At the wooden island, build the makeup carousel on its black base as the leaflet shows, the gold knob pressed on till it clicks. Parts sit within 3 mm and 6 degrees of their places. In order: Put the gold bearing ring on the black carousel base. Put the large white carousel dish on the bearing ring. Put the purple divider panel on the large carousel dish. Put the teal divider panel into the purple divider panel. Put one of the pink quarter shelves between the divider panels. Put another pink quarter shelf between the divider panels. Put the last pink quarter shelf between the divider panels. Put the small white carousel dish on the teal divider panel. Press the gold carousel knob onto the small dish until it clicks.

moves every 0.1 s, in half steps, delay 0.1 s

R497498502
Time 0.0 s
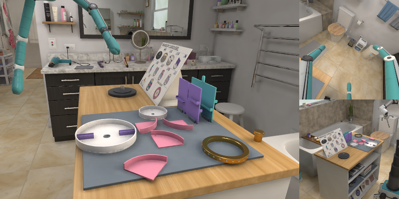C519 R465511321528567431407501464175t500404700i583548700m417548700e428407303

B500500503
B500499509
B501497518
B501496528
B501495537
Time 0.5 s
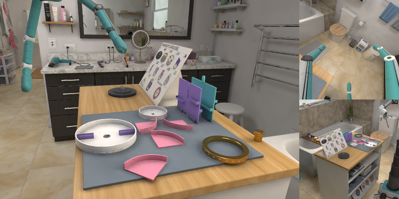C519 R469511327531567433409501459175t500404700i583548700m417548700e434407307

B502494545
B503493553
B503492560
B503491566
B503491571
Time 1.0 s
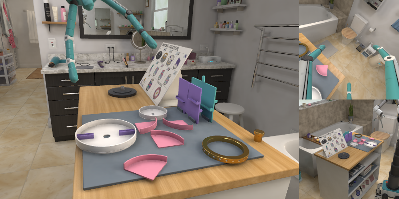C519 R485511352544567441419501441175t500404700i583548700m417548700e455407325

B503490575
B503490578
B504490579
B504489580
B504489580
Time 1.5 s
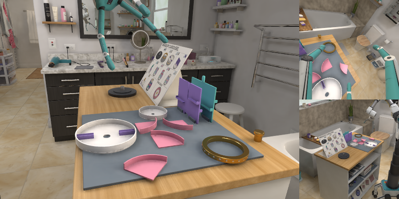C519 R497511392560567456440501420175t500404700i583548700m417548700e476407357

B503490579
B503490576
R494496499 B503490572
B503491567
B503492561
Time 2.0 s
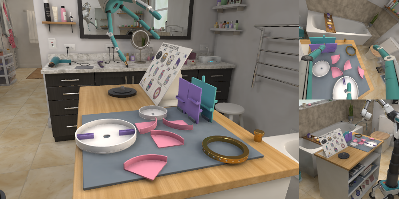C519 R497511431570567475465501406175t500404700i583548700m417548700e486407392

B503493555
B502494548
B501495539
B501496530
B501497522
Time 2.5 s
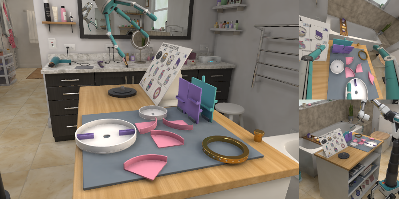C519 R492511454573567487481501402175t500404700i583548700m417548700e488407414

B501498513
hold
hold
hold
hold
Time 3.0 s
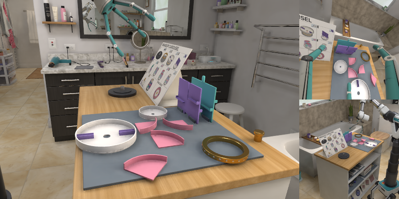C519 R491511457573567489484501401175t500404700i583548700m417548700e488407417

hold
R492512496500500507500
R490530490502500516500
R499554473503500528500
R516574455505498536500
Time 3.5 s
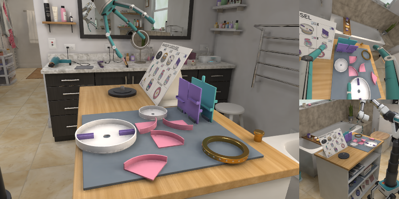C519 R490515456569572489484501401175t500404700i583548700m417548700e491410413

R532582440505498539500e567574351
R545582433505496539500e532532354
R552578427505496536500e490474374
R565574420504498535500e471450383
R578572410504500532500e465450391
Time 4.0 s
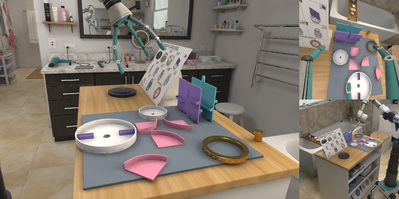C519 R498532444548588493486500401175t500404700i583548700m417548700e497414387

R590568403504500532500
R597564400505500529500
R602562399503500528500
R605558400504500525500
R605556400504500525500e495514448
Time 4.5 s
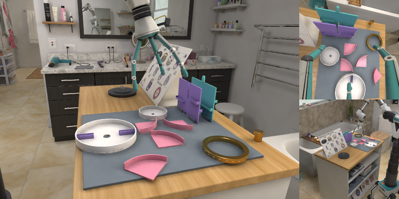C519 R515546425528596495486499401175t500404700i583548700m417548700e491409370

R607552400504500522500
R609550402504498522500
R610548403505498519500
R610546403505498519500
R610546403503498518500
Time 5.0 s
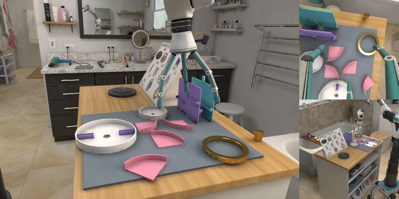C519 R536557406513599498486500401175t500404700i583548700m417548700e492417358

R608544405503498518500
R602544409503498518500
R594546418502498516500
R573548437501498512500
R545550463
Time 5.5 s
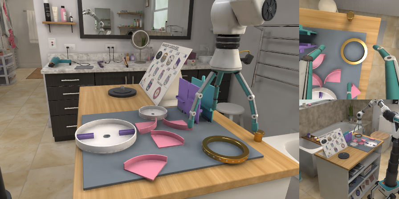C519 R556567388501600500487500401175t500404700i583548700m417548700e496434351

R518542484
R505526496
hold
hold
hold
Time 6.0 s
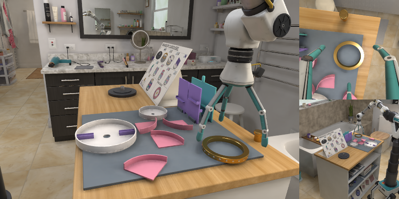C519 R558573386500600500487500401175t500404700i583548700m417548700e498439353

hold
hold
R496496501
R494494502
R494494502
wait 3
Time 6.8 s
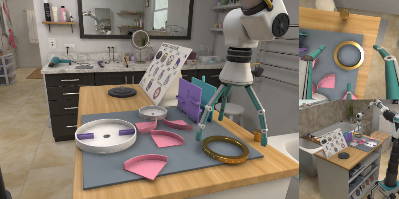C519 R558572386500600500487500401175t500404700i583548700m417548700e498439353

R497514502t500504500i496498500m504498500
R498532501t500510500i491495500m509495500
R498550501t500512500i490494500m510494500
R501556502t500502500i499499500m501499500
R498552501t500512502i484491503m516491503
R498542501t500502500i498499500m502499500
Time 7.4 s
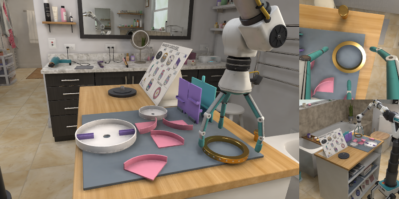C519 R558580386500600500487500401159t500414700i575543700m425543700e501444356

R497526500t500502499i499500499m501500499
R497512500t500510501i489493501m511493501
Rt500528502i465480501m535480501
Rt500497499i504502499m496502499
Rt500488498i515509497m488507498
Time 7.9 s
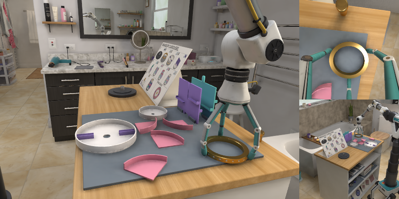C519 R558585386500600500487500401123t500430701i557533702m440534702e501446357

Rt500486498i516510497m486508497
Rt500496499i506504498m494504498
Ri499500500m500500499
Rt500502500m502499500
hold
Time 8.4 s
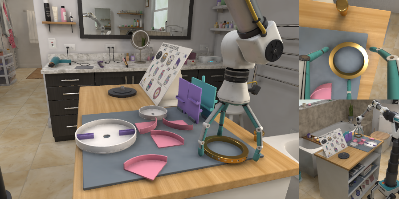C519 R558585386500600500487500401151t500418699i571541699m429541699e501446357

R494496499
hold
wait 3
Rt500506500i495497500m506496500
Rt500512500i491494500m511494500
Rt500513500i490494500m512493500
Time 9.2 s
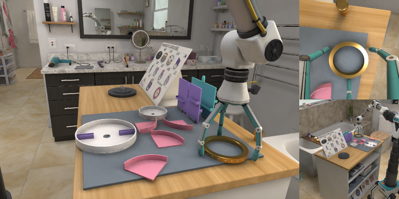C519 R558585386500600500487500401142t500423699i567539700m433539699e501446357

Rt500506500i491495500m506497500
Rt500500501i496497500m504498500
Rt500509501i491495501m511493501
Rt500526500i472484500m530482500
Rt500541497i452473495m549472494
R498486501t500543496i447469492m554468491
R497466500t500536497i454472494m547471494
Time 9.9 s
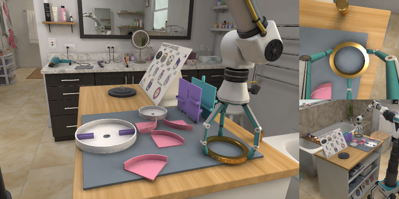C519 R558585386500600500487500401121t500434699i559535699m442535699e501446357

R485446507t500528499i463477497m538476497e489480483
R462432519t500521500i471482499m530480499
R432432539t500516500i478486500m523484500
R407440559t500513501i482488501m519487501
R393454577t500512501i484490501m517489501
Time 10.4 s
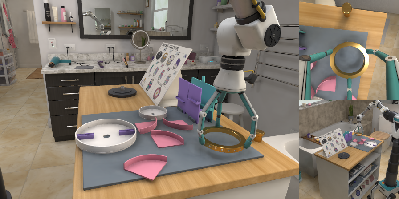C519 R552575390500600500487500401122t500433699i559535699m442535699e498436353

R387466589t500511501i485491501m516490501
R387476596t500516501i479488500m522487500
R389482602t500521500i473484499m528484499e510488536
R393486607t500522500i471484499m529483499e515500539
R394488611t500521500i472484499e519510541
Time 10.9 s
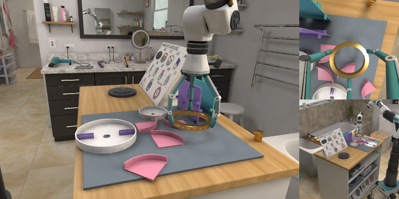C519 R531569408501600500487500401122t500433699i559535699m442535699e497429359

R398488613t500519501i476486500m526485500
R402490615t500517501i478487500m524486500
R404492619t500516501i480488501m522487500
R407494619
R410494622t500518501i476486500m525486500
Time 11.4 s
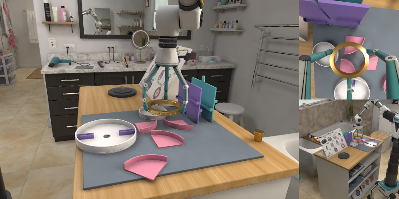C519 R512568431500600500487500401123t500433699i559535700m442535699e502434369

R412494622t500519500i473484499m527484499
R416496624t500520500i472484499m529483499
R419496625t500521500i471483499
R422496628t500520500i474485500m527484499
R423496630t500519500i475486500m526485499
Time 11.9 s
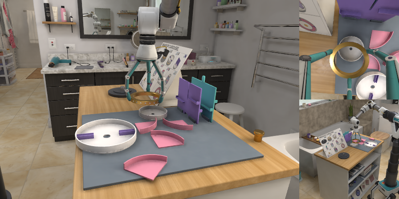C519 R496568456500600500487500401122t500434699i559535699m442535699e508455380

R424496631
R428496633t500517501i477487500m524486500
R431496633t500516501i478487500e477622611
R432496635m523487500e466610620
R435496635t500518500i475486500m526485499e456594627
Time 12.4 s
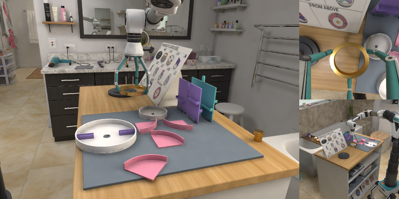C519 R483568483499600500487500401122t500433699i559535699m442535699e506482401

R436498637t500521500i471484499m529484499e449580630
R441498636m530483499
R442500638t500520500i473485500m528484499
R447506634t500519500i475486500m527485499
R453512629t500518500m526486499
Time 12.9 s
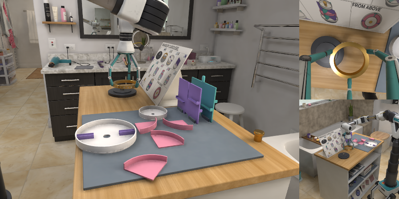C519 R471569510499600499487499401122t500434699i559535699m442535699e494496428

R463522609t500517501i476487500m525486500
R474530578t500516501i477487500m524486500
R484528545i478488501m523487500
Rt500518500i474486500m526485499
R495506506t500521500i471484499m529484499
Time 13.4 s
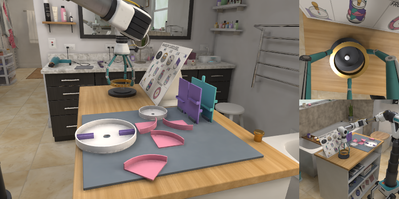C519 R466574529500600499487499401123t500434699i559535700m442535699e485499442

Rt500522500i469483499m531483499
Rt500520500i472485499m529484499
Rt500519500i473486500m527484499
Rt500518500i474486500m526485499
R499496498t500517501i476487500m525486500
Rt500516501i477487500m524487500
Ri477488500
Rt500518500i473485499m527485499
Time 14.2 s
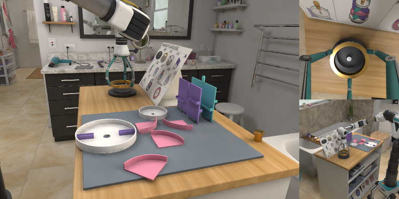C519 R466575529500600500487500401122t500434699i559536700m442536699e485499442

Rt500521500i469484499m530483499
Rm531483499
Ri472485500m529484499
Rt500520500i473485500m528485499
hold
Rt500518500i474486500m527485499
Ri474487500m526485500
hold
R498496497t501517501i476487500m525486500
R499498496i476487500
hold
Rt501519500i471485499m529484499
R498496497t501522500i468483499m532482498
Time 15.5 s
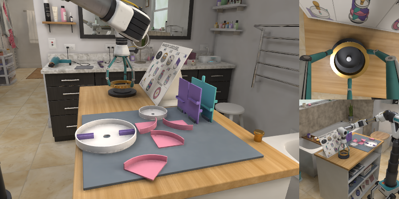C519 R466575529500600500487500401122t500434700i559536700m442536699e485499441

Ri467482499m533482498
Ri470484499m531483499
Rt501521500
R497504500i471485500m530484499
R498516501
R498528501
R498532501t501519500i472485499m529484499
R498530501
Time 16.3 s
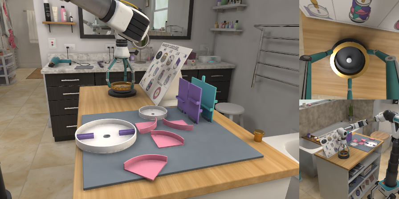C519 R466579529500600500487500401122t500435700i559536700m442536699e484500442

R497526500
R497520500i473486500m528485499
hold
Rt501518500m527485499
hold
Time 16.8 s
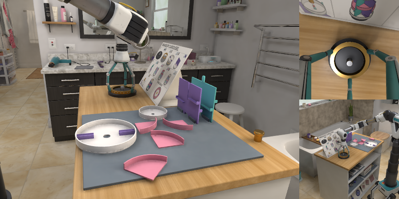C519 R466583530500600500487500401122t500435699i559536700m442536699e483502442

Rt501517500i474486500
Rt501517500m526486499
Rt501517500i474487500
R498498497t501513501i478489501m522488500
Rt501494500i497499500m503498500
Rt500471496i524513495m476512496
Rt500457491i538520488m458522487
Rt500460487i541521484m459521485
Rt500470487i527514487m473514487
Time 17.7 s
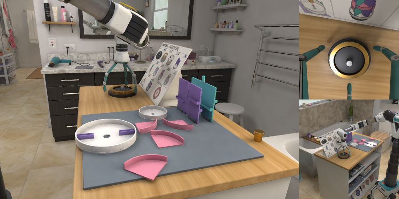C519 R466583530500600500487500401175t500391691i595555689m404556689e483502442

Rt500484492i513507493
Rm495503497
hold
R499484498t500507503i494497503m506497503
R499464498t500513507i489494507m511494507
R502440493506500498500t500504502i494497503m506497503
